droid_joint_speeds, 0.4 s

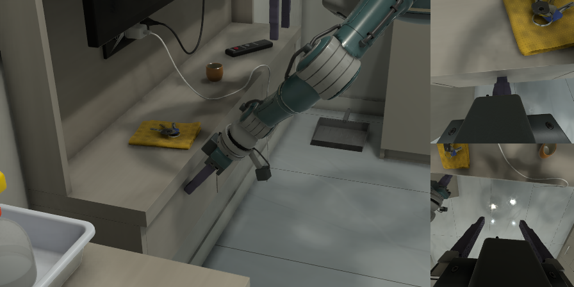R joints 94 7 -84 94 -86 97 -92, 293 17 349, 0 0 -100, 0 -100 0, 80. L joints 37 55 -84 86 4 -30 82, 402 293 83, 64 0 -77, 0 -100 0, 0. Torso joints 530. Camera -57 1306 762, 33 -82 -46, -93 -35 -3

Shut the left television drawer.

[0.00, 0.00, 0.00, 0.01, 0.00, 0.00, 0.01, 0.00, -0.09, 0.09, 0.04, 0.16, -0.09, -0.07, 0.07, 0.81, 0.000]
